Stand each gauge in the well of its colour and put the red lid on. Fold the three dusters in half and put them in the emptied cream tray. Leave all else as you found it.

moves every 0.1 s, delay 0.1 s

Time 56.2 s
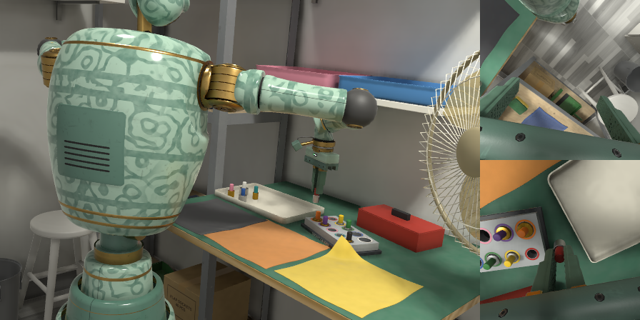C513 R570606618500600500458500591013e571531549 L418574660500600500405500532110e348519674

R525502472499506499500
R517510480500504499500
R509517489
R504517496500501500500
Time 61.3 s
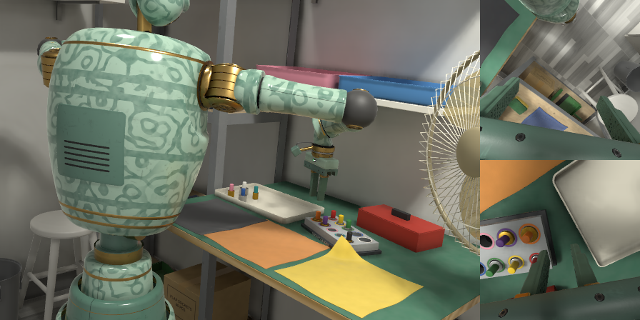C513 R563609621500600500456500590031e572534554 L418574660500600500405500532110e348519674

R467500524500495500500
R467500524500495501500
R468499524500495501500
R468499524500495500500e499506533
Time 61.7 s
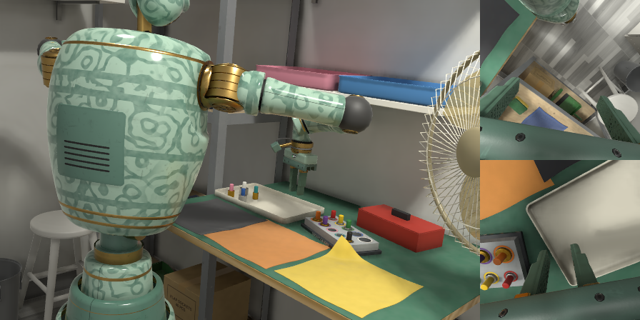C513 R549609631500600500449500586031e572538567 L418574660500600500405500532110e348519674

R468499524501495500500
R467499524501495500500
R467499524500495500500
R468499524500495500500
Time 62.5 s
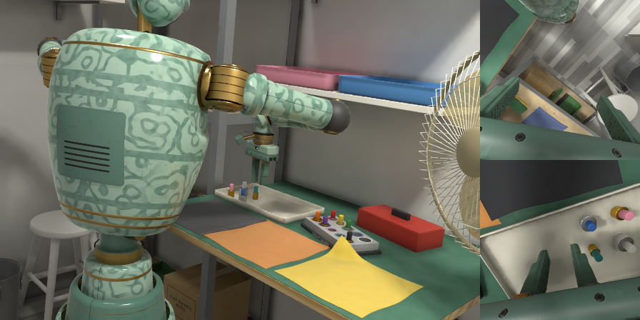C513 R521609652501600500437501578031e563544597 L418574660500600500405499532110e348519674

R478512516501497501500
R487520509500498500500
R495524504
R499521500
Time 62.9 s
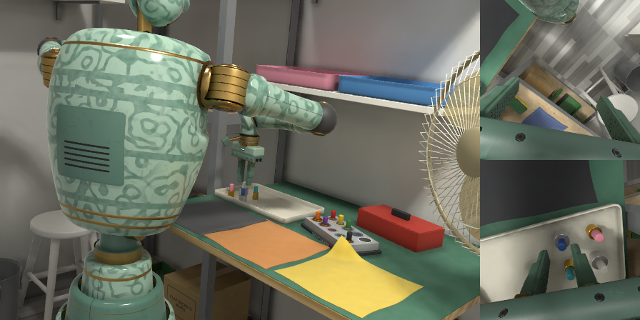C513 R513616657500600500434501575031e558548604 L418574660500600500405500532110e348519674

R500515499
R500508499
hold
R500500500
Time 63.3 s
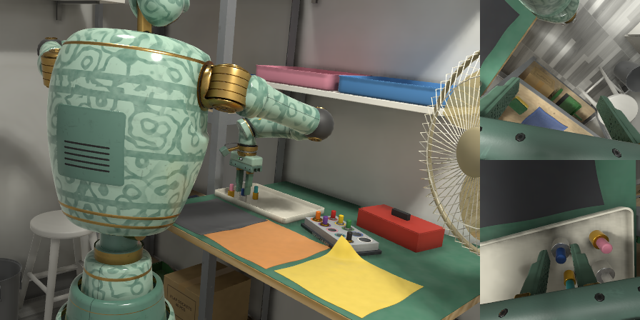C513 R513622657500600500434500575031e557551604 L418574660500600500405500532110e348519674

hold
R500500499501500500469
hold
R500499500500500500500
R500499500
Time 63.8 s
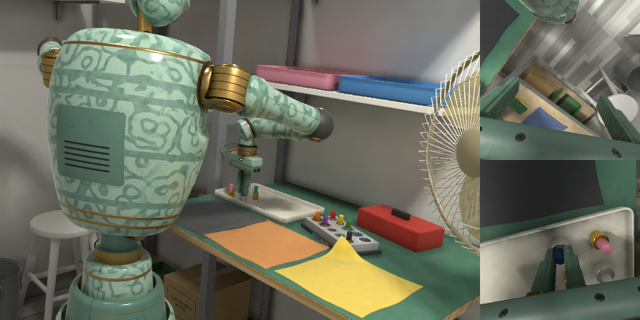C513 R513622657500600501434500575013e558551603 L418574660500600500405500532110e348519674

hold
hold
R500493500
R500485500
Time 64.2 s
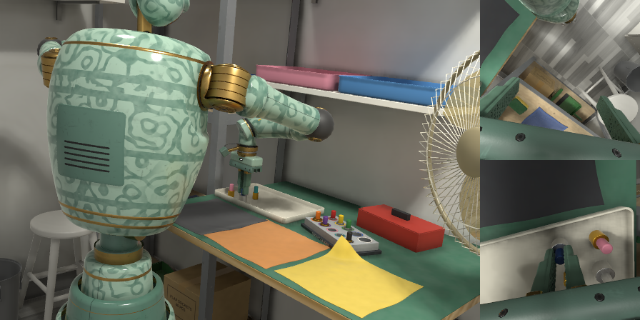C513 R513621657500600500434500575013e558550603 L418574660500600500405500532110e348519674

R500476499
R501470498
R505470494
R511475488500501500500
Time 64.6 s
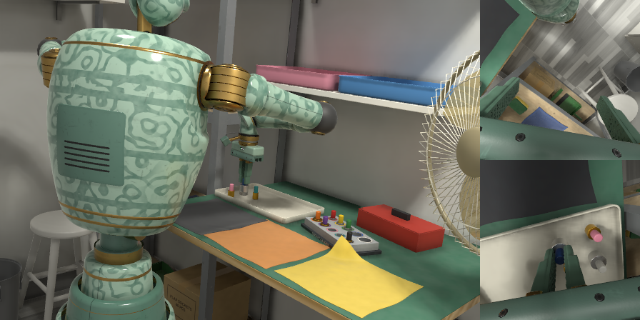C513 R514610657500600501434500575013e560544602 L418574660500600500405500532110e348519674

R519485479500503500500
R526494471499504500500
R529500468499504500500
R530500468500504500500
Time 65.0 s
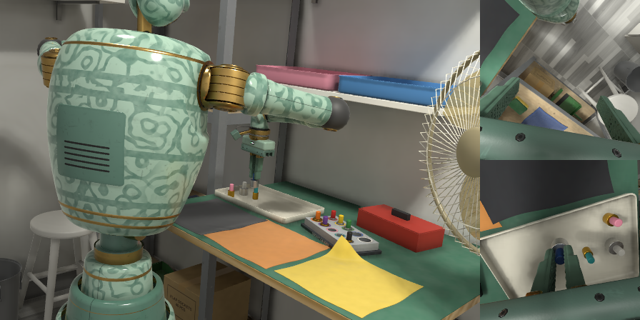C513 R524606646500600500438500579013e567540589 L418574660500600500405500532110e348519674

R530500468500504500500
R529499468500504500500
R529500469500504500500
R530500469499504500500
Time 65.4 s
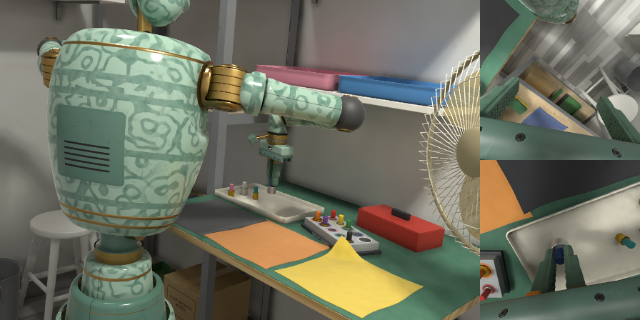C513 R537606633500600501443499582013e571537571 L418574660500600500405500532110e348519674

R530500468499504500500
R529499468500504500500
R529499468500504500500
R529499469500504500500
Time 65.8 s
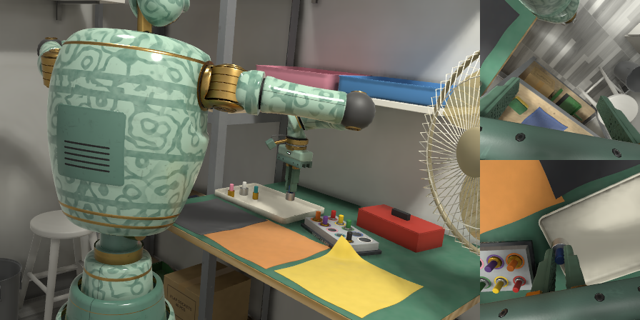C513 R550606620499600500448499585013e571532553 L418574660500600500405500532110e348519674

R530500469500504499500
R530500469500504499500
R530499468500504500500
R530499468500504500500
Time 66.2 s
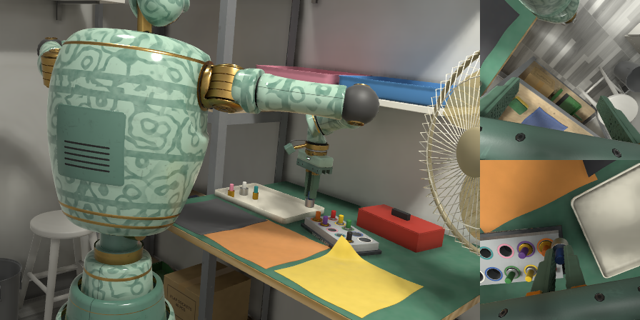C513 R564606607500600501453499588013e568527539 L418574660500600500405500532110e348519674

R529500468499504500500
R530500469499504500500
R530499469500504499500
R529499468500504499500
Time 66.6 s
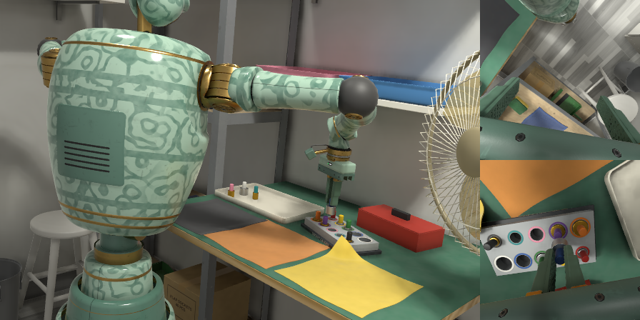C513 R577606593500600500458500591013e564522529 L418574660500600500405500532110e348519674

R529500469500504500500
R528501471500504500500e492498487
R520508479
R512516487
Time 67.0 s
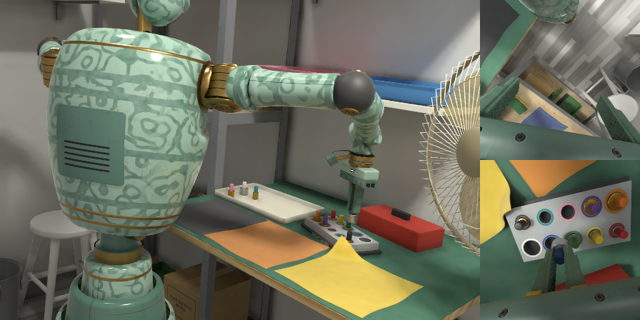C513 R588608582499600500463500593013e561521523 L419574660500600500405500532110e348519674

R505518495
R501514499500501500500
R499508500
hold
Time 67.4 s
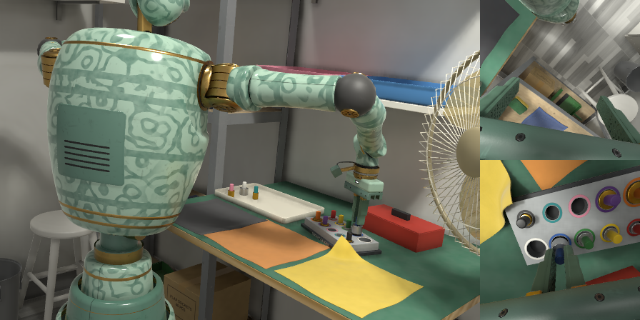C513 R590614581499600500463500593013e562522525 L418574660500600500405500532110e348519674

hold
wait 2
R500500500
R500501500
R500503500
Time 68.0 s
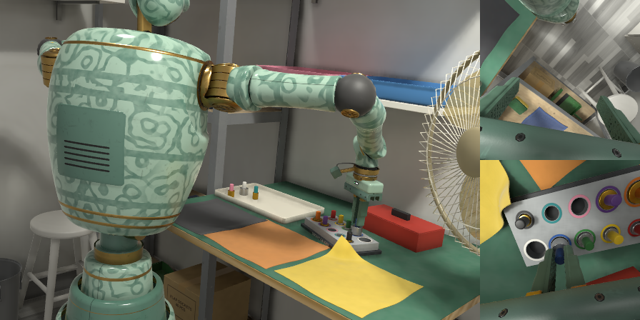C513 R590615581499600500463500593013e562522526 L418574660500600500405500532110e348519674

R500504499
R499504499
R499504500
R500504500
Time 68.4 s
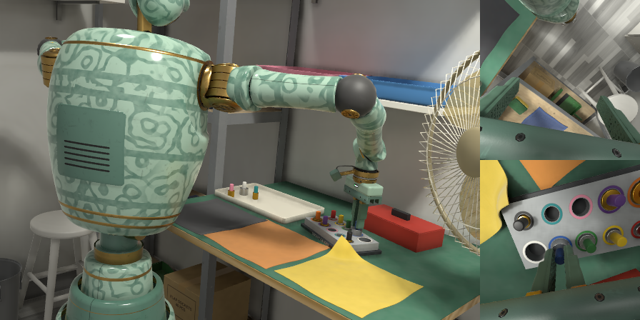C513 R590617581499600500463500593013e563523527 L418574660500600500405500532110e348519674

R500504500
R500504499
R500504499
R500504500
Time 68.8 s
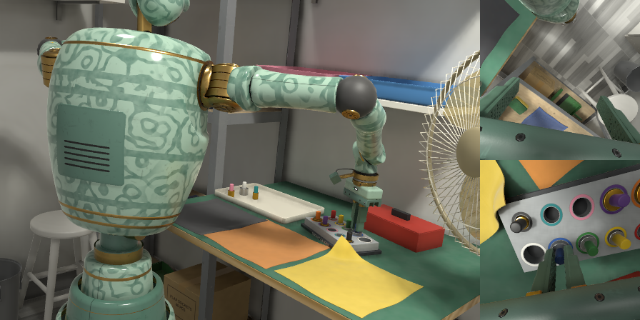C513 R590619580499600500463500593013e563523527 L418574660500600500405500532110e348519674

R500503500
R500499500
hold
hold
hold
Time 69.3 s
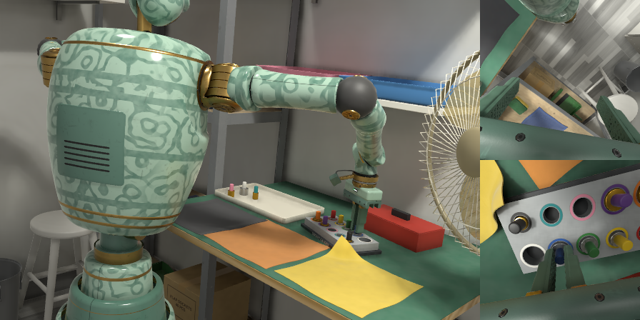C513 R590619581499600500463500593013e564523528 L418574660500600500405500532110e348519674

hold
hold
R499499500500500500518
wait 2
R500500499
